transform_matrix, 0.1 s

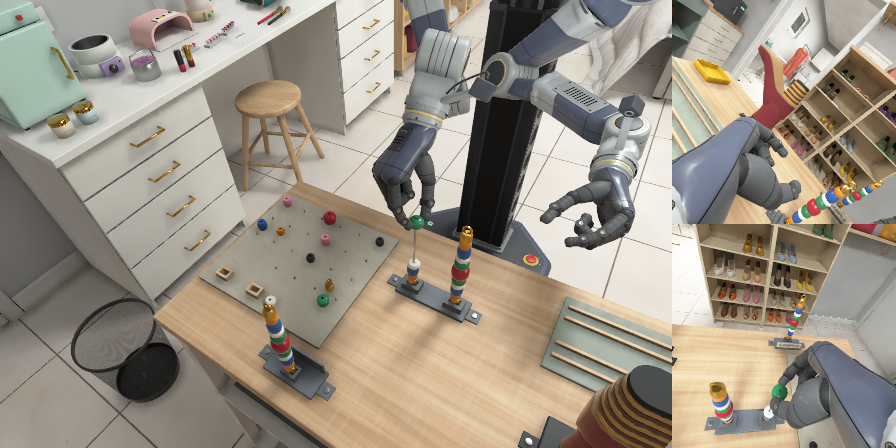R 560 43 184, 16 34 -93, 91 -42 0, 8, tips 15 31 124, 15 63 125, 7 45 64, -10 41 58, -22 41 52. L 473 235 174, 78 -60 -18, -61 -79 0, 21, tips 16 -21 125, 15 -72 125, 7 -44 74, -10 -40 66, -22 -39 60. Base. Camera 992 237 652, -55 -45 -71, -55 83 -9
right matrix: 0.388 0.908 0.157 0.560 0.842 -0.419 0.340 0.043 0.374 0.000 -0.927 0.184; gripper: 0.008; thumb: 0.015 0.031 0.124; index: 0.015 0.063 0.125; middle: 0.007 0.045 0.064; ring: -0.010 0.041 0.058; little: -0.022 0.041 0.052
left matrix: 0.142 -0.607 0.782 0.473 -0.105 -0.795 -0.598 0.235 0.984 0.003 -0.176 0.174; gripper: 0.021; thumb: 0.016 -0.021 0.125; index: 0.015 -0.072 0.125; middle: 0.007 -0.044 0.074; ring: -0.010 -0.040 0.066; little: -0.022 -0.039 0.060
base: 0.000 0.000 0.000

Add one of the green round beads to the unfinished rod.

right matrix: 0.388 0.908 0.156 0.560 0.842 -0.418 0.340 0.044 0.374 -0.001 -0.927 0.161; gripper: 0.000; thumb: 0.015 0.038 0.122; index: 0.016 0.056 0.123; ring: -0.010 0.041 0.057; little: -0.021 0.041 0.053
left matrix: 0.143 -0.607 0.782 0.473 -0.105 -0.795 -0.598 0.236 0.984 0.003 -0.177 0.174; index: 0.015 -0.071 0.125; middle: 0.007 -0.044 0.073; little: -0.021 -0.039 0.060
